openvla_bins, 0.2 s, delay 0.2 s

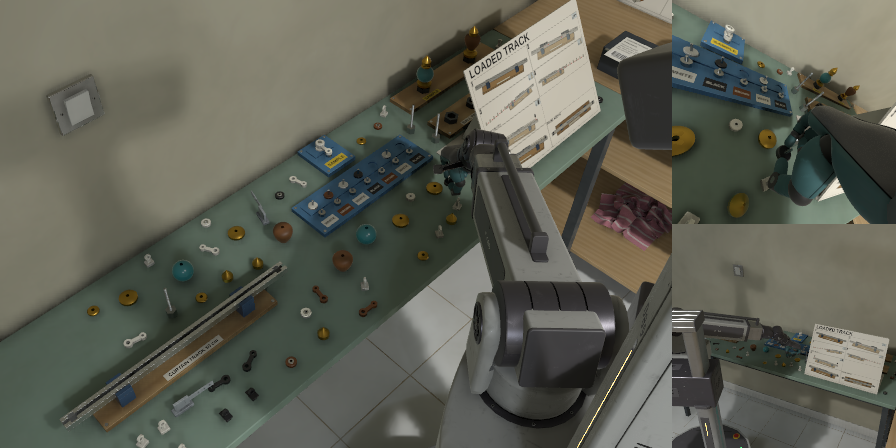R 254 -88 1623, 1 68 74, -20 -72 67, 3, tips 17 31 104, 18 65 104, 7 34 81, -8 30 73, -17 32 65. Base. Camera 1203, 0 -67 -74

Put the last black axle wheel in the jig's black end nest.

112 113 142 129 131 131 5 128 128 128 128 128 128 128 128 128 128 128 128 128 128 128 128 128 128
